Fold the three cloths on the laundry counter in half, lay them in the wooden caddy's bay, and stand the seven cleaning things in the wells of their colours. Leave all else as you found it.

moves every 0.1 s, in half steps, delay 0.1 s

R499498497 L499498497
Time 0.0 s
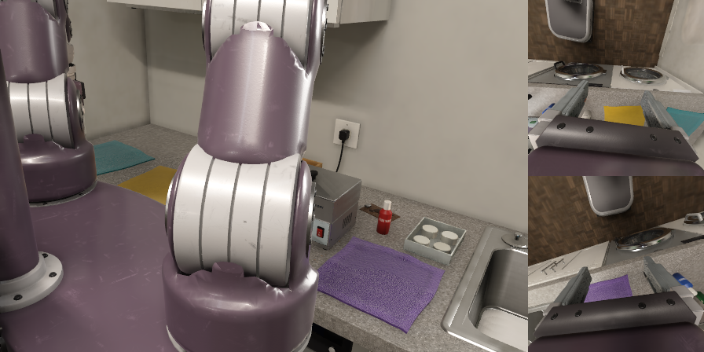C524 R513607411500600500424500565094e509488381 L399584474500600501425500566094e416477427

B504498502
B515493506
R504500498 L504498498 B529485512
B541479518
B549475521
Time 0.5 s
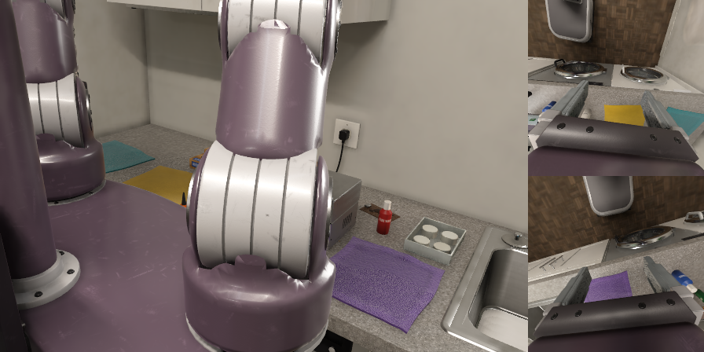C524 R520607417501600500422501563094e518488387 L405584476501600501422500563094e424477430

B552474522
B550476521
B543479519
B531485514
B516492508
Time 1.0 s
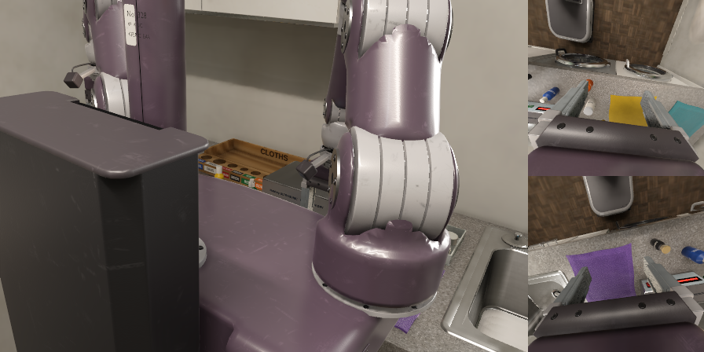C524 R542608434500600500418500557094e539488401 L422585484499600500418499557094e442477438

hold
hold
hold
hold
hold
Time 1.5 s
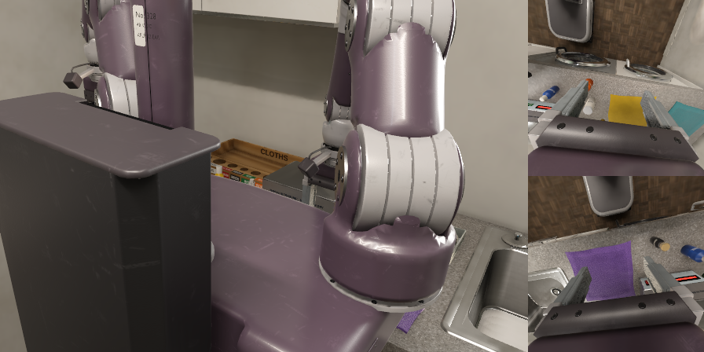C524 R540607433501600500418501557094e540488402 L421585483500600501418500557094e442477439

hold
hold
hold
R499498495 L501498494
R506500497500496500500 L516498493500496500500
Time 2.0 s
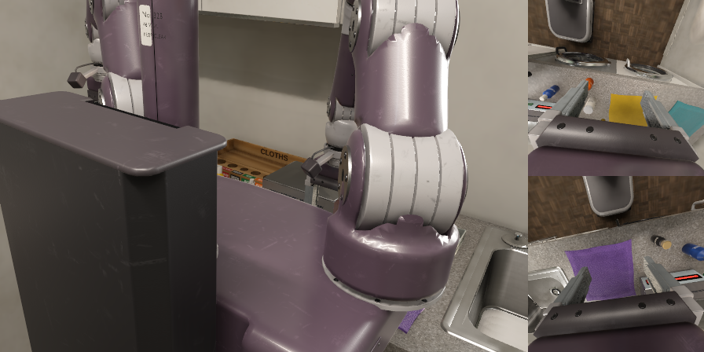C524 R541607433500600500418500557094e540488402 L422584483500600500418500557094e443477439

R517500498500492500497 L534498489500492500497
R529502498500488500500 L556498484500488500500
R535502495500482500497 L574498480500484500500
R542504494500478500500 L590500476500478500500
R545504494500476500500 L597502472500476500495
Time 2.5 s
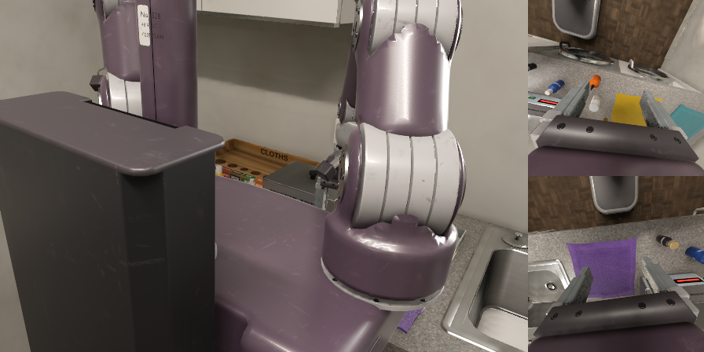C524 R548608433500600499411500546088e545488402 L437585479499600500411499546091e450474436

R547506495500474500500 L599504472500474500500
R544506495501474498495 L598504473501474498500
R544506495501474498500 L596506474501474498500
R544508495500474500497 L596508474499474497495
R541508496500474500500 L593510475499474497500
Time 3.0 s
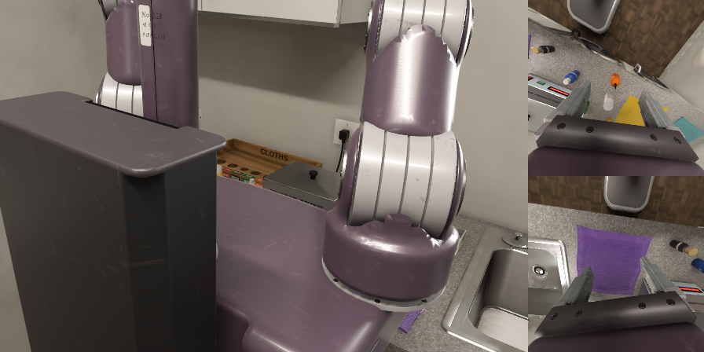C524 R561611432500600499402500521080e552490403 L464587473499600500403499522081e462472432

R541508496503474499500 L590510476499474497500
R540508495503474499500 L587510476501476498500
R537508496500476500495 L585512477501476498495
R536508498498474499500 L584514479501474498500
R534510497501474498497 L583516481499474497500
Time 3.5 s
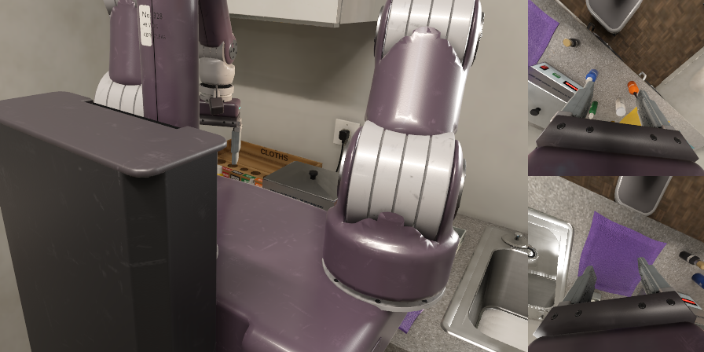C524 R570613432500600500400500500075e559493403 L485590467499600501400499502076e472474432

R532510497501474498500 L580516481499474497500
R532510497500476500500 L577516482499474497495
R529510498500474500500 L573516485501474498500
R526510499501474498495 L571518485501474498500
R524510498501474498500 L570518487501474498500
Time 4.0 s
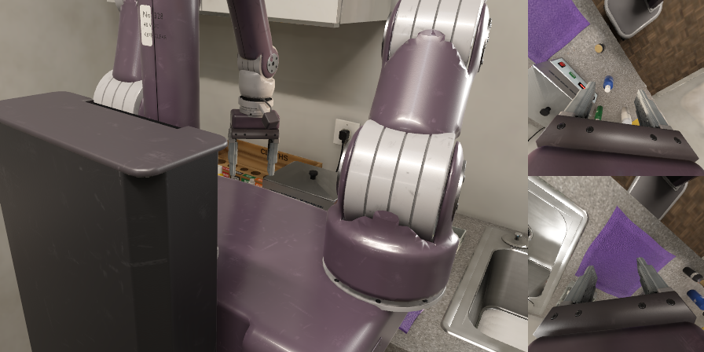C524 R578616432500600500403500476067e564496404 L504595463499600500402499479071e484477434

R523510500500476500497 L567520488499474497495
R521512500500476500500 L563522488499476497500
R518512501500474500500 L562522489501474498500
R515512502501474498500 L559522490501474498500
R513512501501474498495 L558522492501474498495
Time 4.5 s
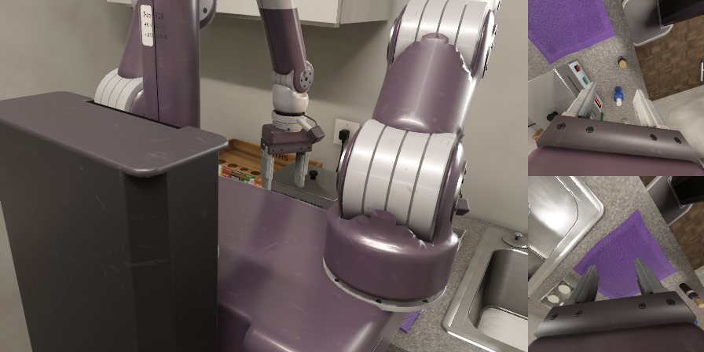C524 R583620432500600500411500455064e568500405 L521601460499600500410499457066e495483435

R511512502500476500500 L553522491501474498500
R508512502500478500500 L550522494501474498500
R505512503500484500500 L549524496499474497500
R507512504501488498500 L545524498499474497495
R507514504501488498500 L540524498501476498500
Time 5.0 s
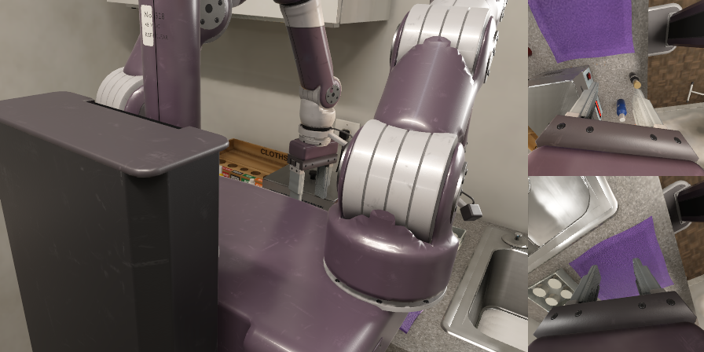C524 R586623433500600500420500440059e570503406 L534607459500600500422500437056e505490436

R505516503500488500497 L538524499501476498500
R505516503500490500500 L535524499501482498500
R505516503502490501500 L534526501501488498500
R503518502500488500500 L532530500500492500500
R503518502500488500500 L531534499500492500497
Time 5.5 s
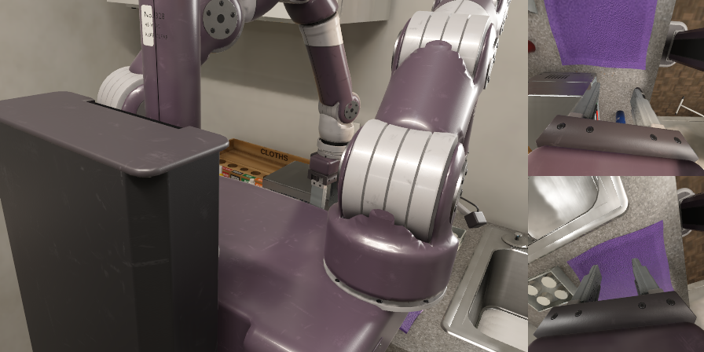C524 R588628434500600500427500432056e572508408 L544615459500600500433500426056e513498437

R503518502500490500500 L528538500501494498500
R503518502501490498496 L527540502501494498500
R503520502501488498500 L525544501501494498500
R502520501500488500497 L524544502501494498500
R502520501500488500500 L521548503501494498500
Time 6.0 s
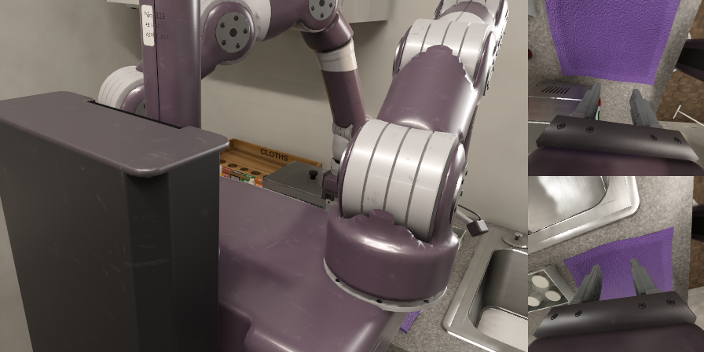C524 R589634435500600500435500424051e574513410 L552627460500600500437500422053e520509439

R502520501500490500500 L520546502500494500497
R500518500500490500500 L515544502500494500500
R498516499500492500500 L511538504501496498500
R498510499503494499500 L507528504501496498500
R498506499501496498500 L503518502
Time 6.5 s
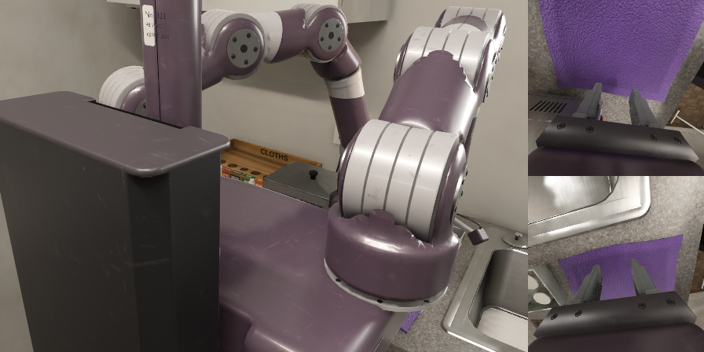C524 R590638436500600500441500420051e575517411 L555637461500600500441500419050e524520441

R497502498 L500508500
R498500499500498500500
hold
R498498499
hold
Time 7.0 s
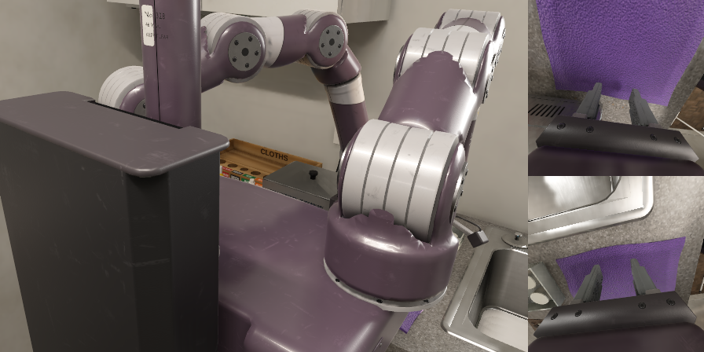C524 R589639436500600500442500419051e575518411 L556638461500600500441500419050e524521441

hold
R497496498
L497496498
hold
R497498498
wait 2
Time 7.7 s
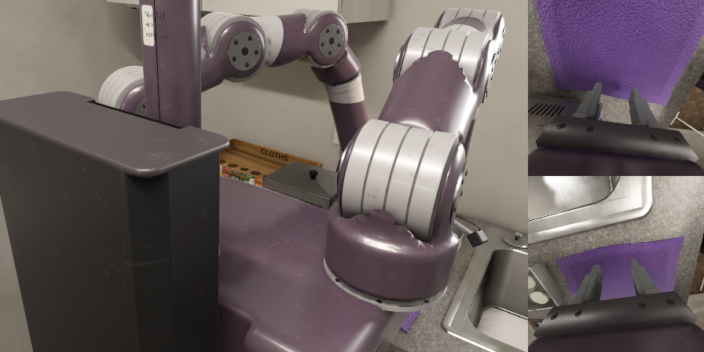C524 R589639435500600500442500419051e575517411 L555638461500600500441500419050e524521441

R498506499 L499508497
R498516499 L499516497
R497522498 L499522497
R498524499 L498524499
R498524499 L498524499498498499500
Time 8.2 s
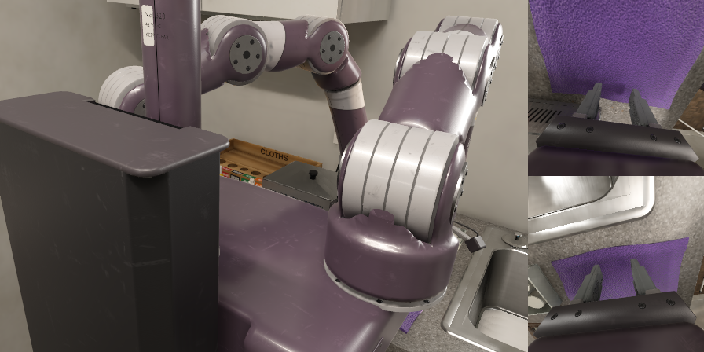C524 R589643435500600500442500419051e575521412 L556643461500600500441500419050e525525441

R498518496 L498520499
R497510498
R498502499
hold
R498498499501500498497
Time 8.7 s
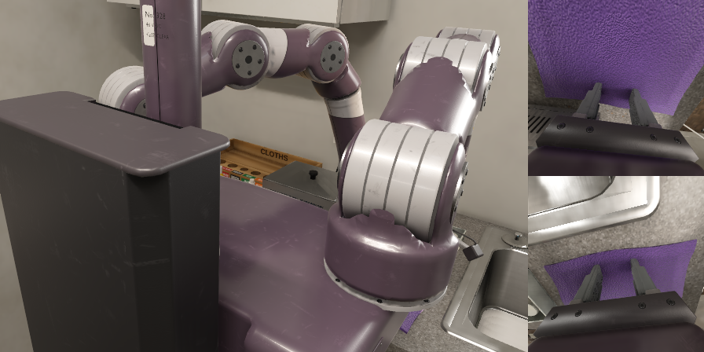C524 R589646435500600500442500419051e576524413 L556645461500600500442500419050e525527442

R498498499
hold
L498500499
R498500499 L498502499
R498502499 L498504499
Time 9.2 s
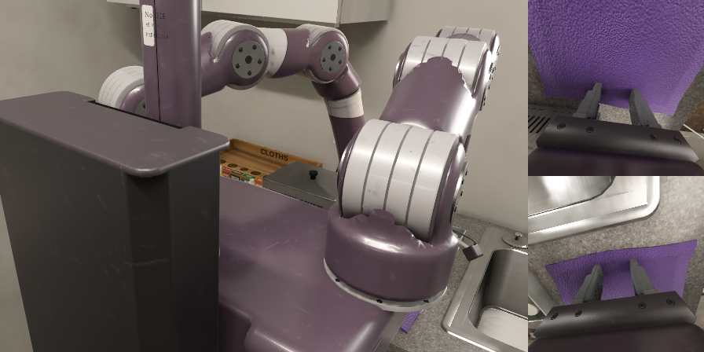C524 R589646435501600500442501419048e576524413 L556646461500600500442500419050e525528442

R498504499500500500503 L498504499
R498504499 L497504498
R498504499 L497504498
hold
L498504499
L498504499500500500500
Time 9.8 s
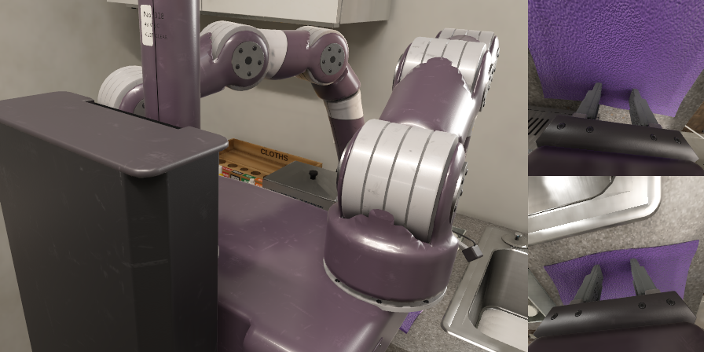C524 R589647435501600500442501419051e576524413 L556646461500600500442500419050e526528442

hold
hold
R498504499500500500490 L497504498500500500492
R498504499500500500490
R498504499500500500494
R498504496500500500504 L498504499500500500503
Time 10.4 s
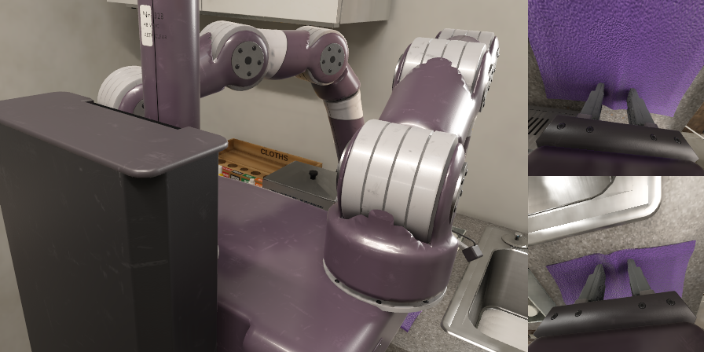C524 R589647435501600500442501419041e576524413 L556646461501600500442501419042e525528442

R498504496500500500497 L498504499500500500497
hold
hold
hold
R498504499500500500495 L497504498499500502493
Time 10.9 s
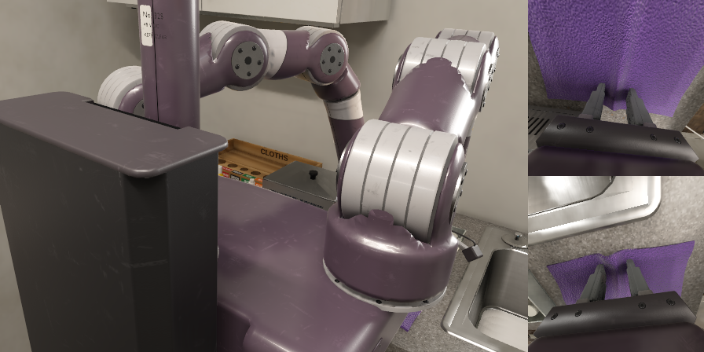C524 R589647435501600500442501419038e576524413 L556646461501600500442501419040e526528442

hold
R498504499500500500495 L497504498500500500496
hold
R498504496500500500494 L497504498500500500494
hold
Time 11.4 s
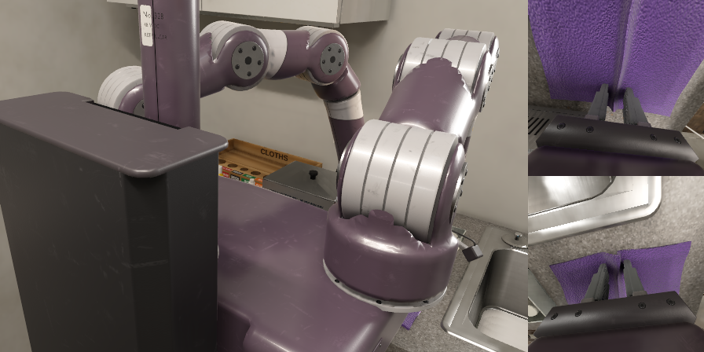C524 R589647435501600500442501419023e576524413 L556646461501600500442501419023e526528442

R498504496500502500496 L497504498499500502495
hold
R498504499500500500494 L497504498500500500495
hold
R497504498500500500495 L497504498500500500495
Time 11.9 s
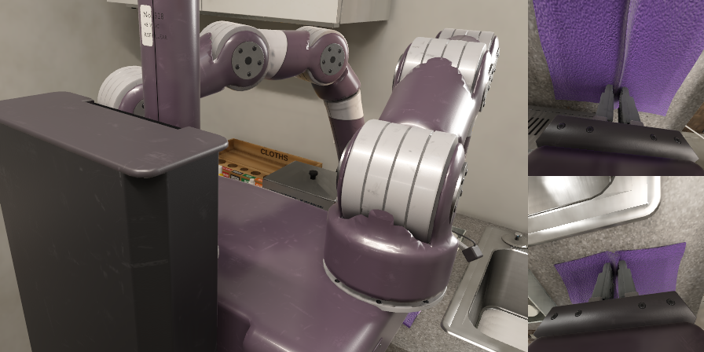C524 R589647435501600500442501419014e576524413 L556646461501600500442501419014e526528442

hold
R499504497500500500497 L497504498500500500497
hold
hold
L497506498
hold
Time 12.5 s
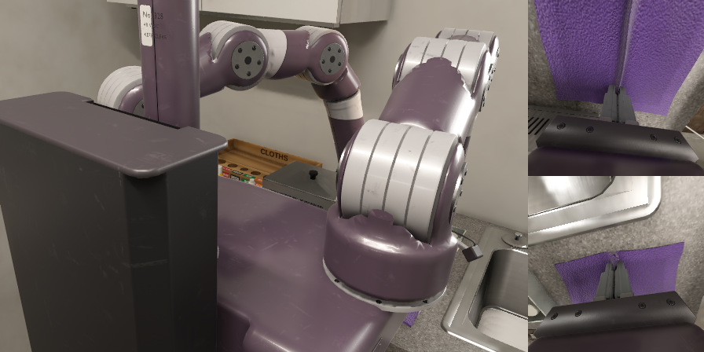C524 R589647435501600501442501419006e576524413 L556646461501600501442501419006e526528442

L497504498499500502490
hold
hold
hold
hold
hold
hold
hold
hold
hold
hold
hold
hold
L497506498
hold
L497504498
hold
hold
hold
hold
hold
hold
hold
hold
hold
hold
hold
hold
hold
hold
hold
hold
L497506498
hold
L497504498
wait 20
R498496496 L497496498
R498486496 L497486498
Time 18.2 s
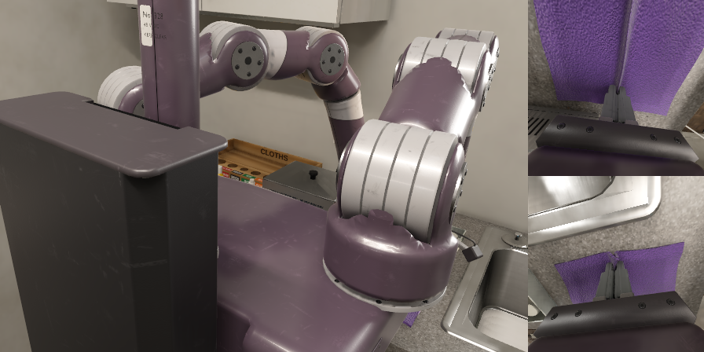C524 R589646435501600501442501419005e576524413 L556646461500600500442500419004e525528442

R497472498499500502490 L497472498
R497458498 L498458496
R498448496 L498446496
R498442496498498499500 L497442498
R498440499 L498440499
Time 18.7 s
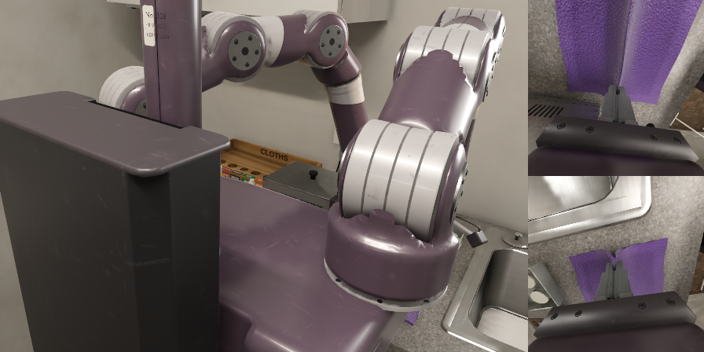C524 R589636435500600500442501419004e574514410 L555635460500600500442500419004e523519440

R498440499 L498440499
R498442499 L497442498
R498442499 L497442498500498500500
R498442499 L497442498
R497444498500498500500 L497444498503498499500
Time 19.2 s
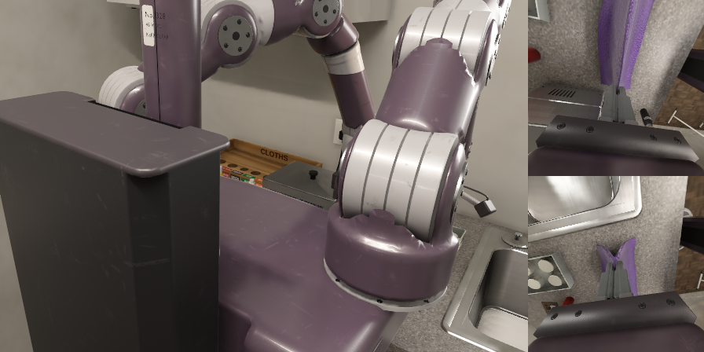C524 R589621435501600500442500418004e571503405 L555620460501600500442501418004e519507438

R500444500508498493500 L498444499510500494500
R502444501517500487500 L499444502518500489500
R500444500522500485500 L497444501522500485500
R499444497522500485500 L497444498522500485500
R502444497522500482500 L497444498522500485500
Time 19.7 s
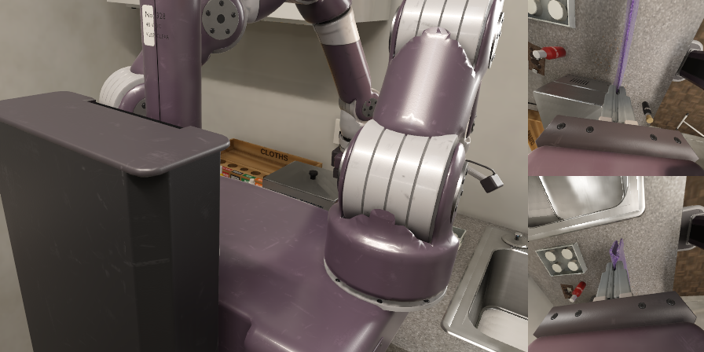C524 R589606435510598514444517419004e566490396 L555606460510598514443518420004e512494431

R504442498523500481500 L498444499524500486500
R501442498522500482500e473460459 L497444498525500484500
R499440497523500483500 L495446497523500483500
R496440495523500483500 L493446496523500483500
R496444491523500483500 L494446494522498485500
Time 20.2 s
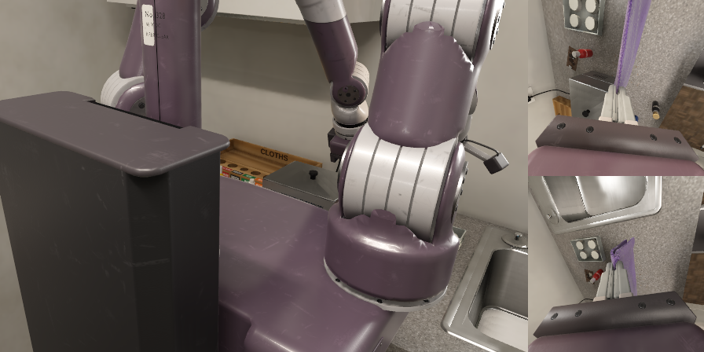C524 R589592435523591534448541425004e556481381 L555592460524591533447541426004e501485421

R496448491521502484500 L494448494521498487500
R498456492517502487500 L493456496519500488500
R500466496513502489500e478500458 L494470499515500490500
R502474501509500492500e487492479 L496480500510500494500e471516483
R502486504506500494500e494494490
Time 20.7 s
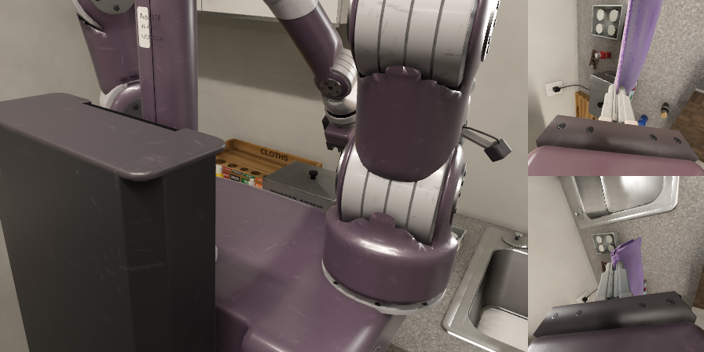C524 R587582434532583546453556432004e548482367 L554582458533582546452557433004e486489412

R503494502 L499496502
hold
hold
hold
hold
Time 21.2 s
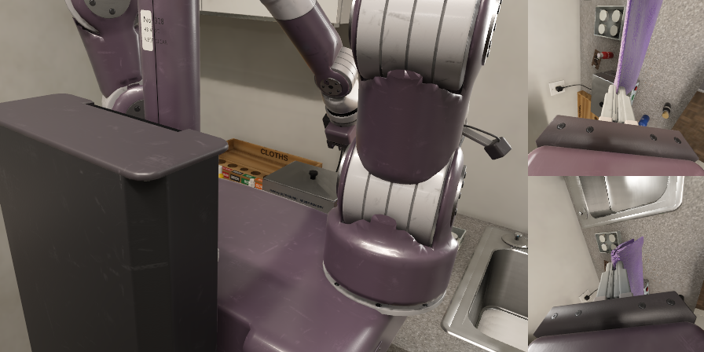C524 R588582434533582546453557432004e548482366 L554581458533582546453557433004e486489412

hold
hold
hold
hold
hold
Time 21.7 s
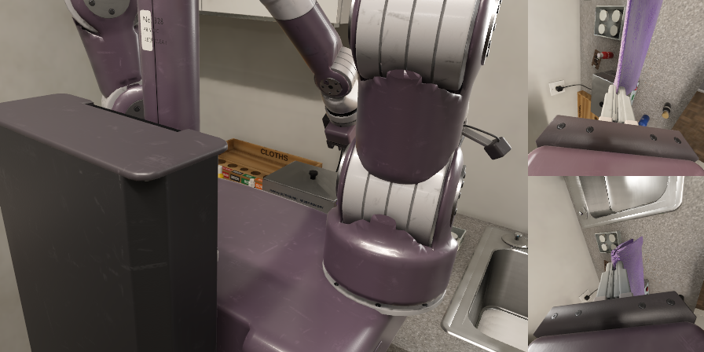C524 R588582434533582546453557432004e548482366 L554581458533582546453557433004e486489412

hold
hold
hold
hold
hold
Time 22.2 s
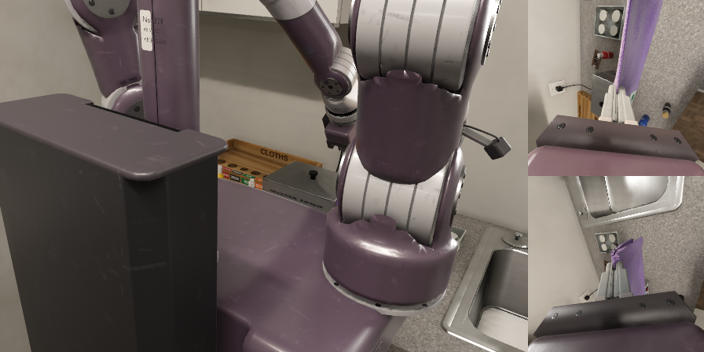C524 R588582434533582546453557432004e548482366 L554581458533582546453557433004e486489412

hold
hold
hold
hold
hold
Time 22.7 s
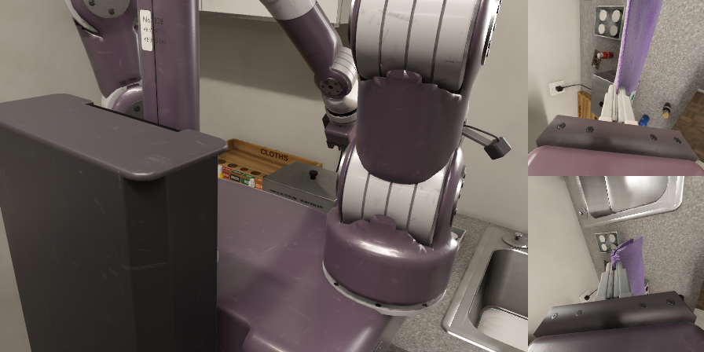C524 R588582434533582546453557432004e548482366 L554581458533582546453557433004e486489412

hold
hold
hold
hold
B500501500
B501506500
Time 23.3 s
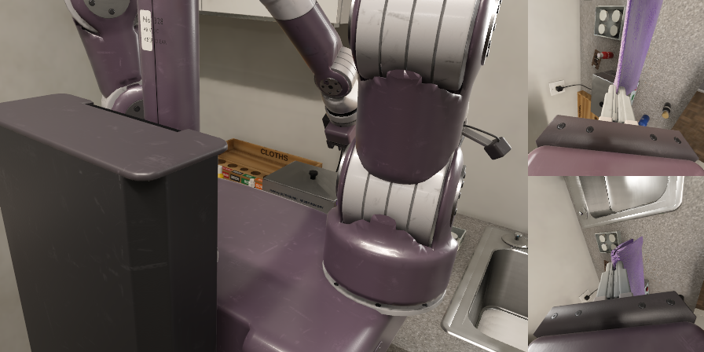C524 R588582434533582546453557432004e548482366 L554581458533582546453557433004e486489412

B503515500
B505526500
B507536500
B508545500
B510553501
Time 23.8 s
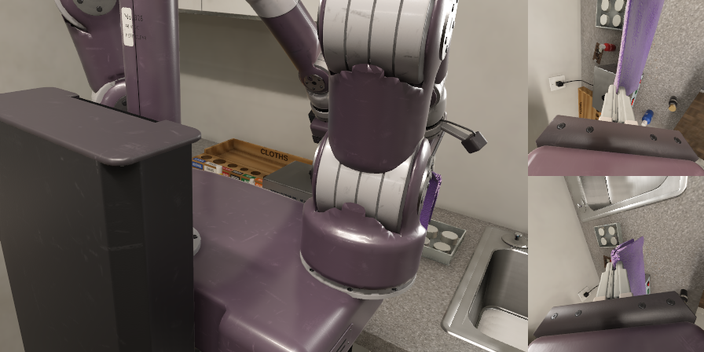C524 R578582444533582546453557432004e537482377 L544581469533582546453557433004e475489422

B511560501
B512565501
B512567500
B513569500
B513570501
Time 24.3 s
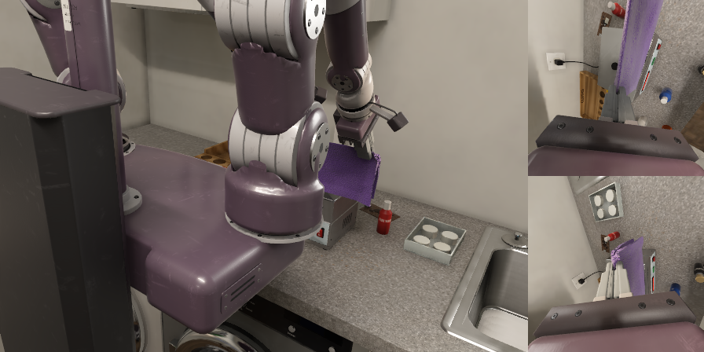C524 R553582469533582546453557432004e513482401 L520581493533582546453557433004e452489446

B512568501
B512566501
L497500498 B511561500
B510554500
B508546500
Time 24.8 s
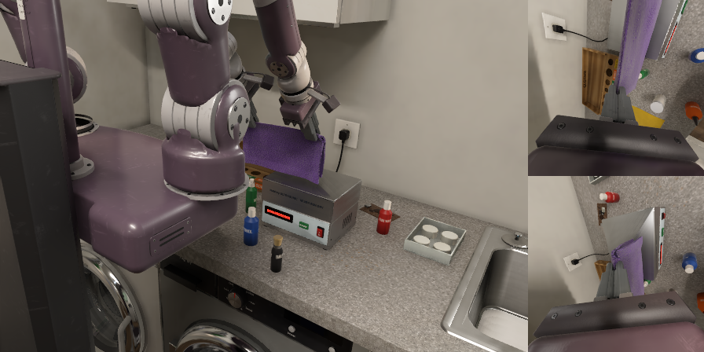C524 R529582493533582546454557432004e490482425 L495581518533582546453557433004e428489470

B507537501
B505528500
B503518500
B501508500
hold
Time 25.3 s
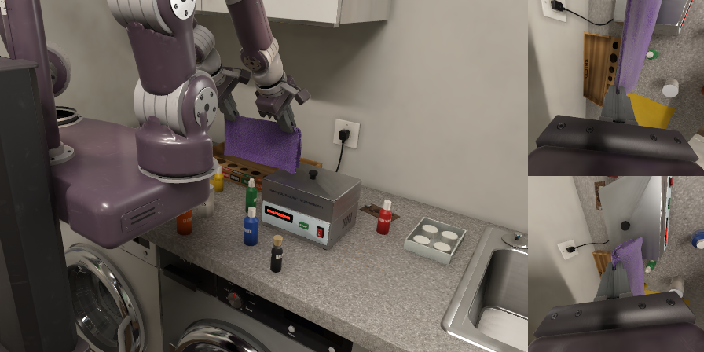C524 R519582503533582546454557432004e480482434 L486581527533582546453557432004e418489479

B501501500
B501502500
B501504500
B501505500
B501506500
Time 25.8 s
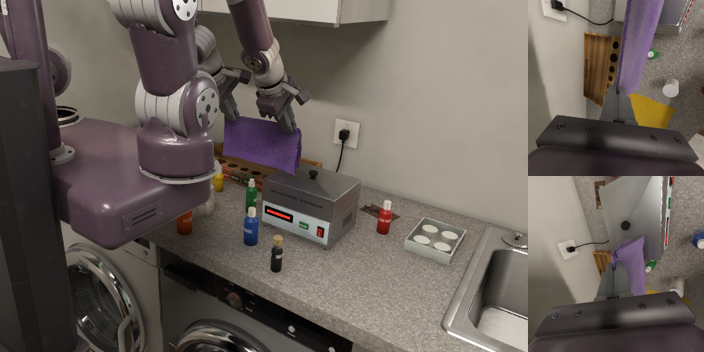C524 R519582503532582547454557432004e480482435 L486581527533582546453557433004e418489481

B501507500
B501507500
B501508500
B502509500
B502510500
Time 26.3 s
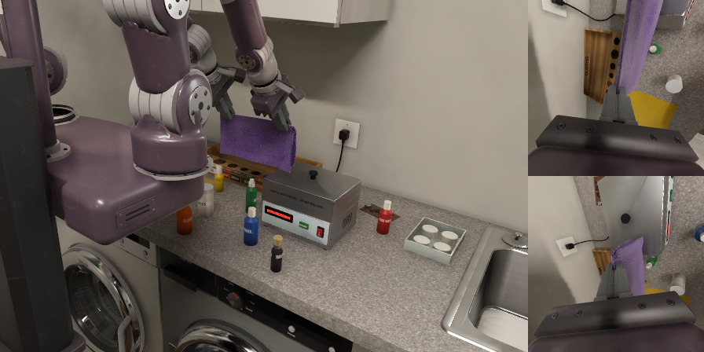C524 R516582506532582547454557432004e477482438 L483581530533582546453557433004e415489483

B502510500
B502510500
B502510500
B502511500
B502511500
